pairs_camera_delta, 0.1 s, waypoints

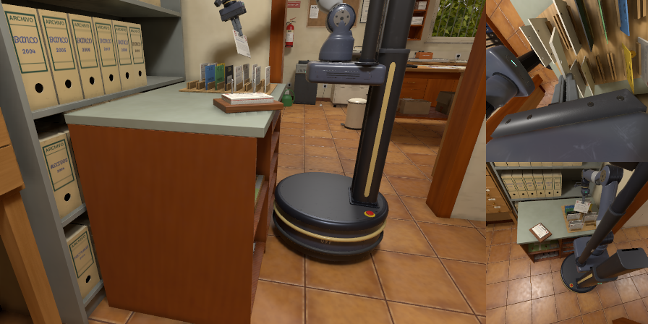R -17 -595 1296, 31 90 30, -89 16 43, 3. Base. Camera 968, 1 -93 -38

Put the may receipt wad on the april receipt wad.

position x=+1 y=+13 z=-29 rotation rx=-3.4 ry=+3.7 rz=-2.6 grip=-3 | base forward=+0 left=+0 turn_left=+0.0
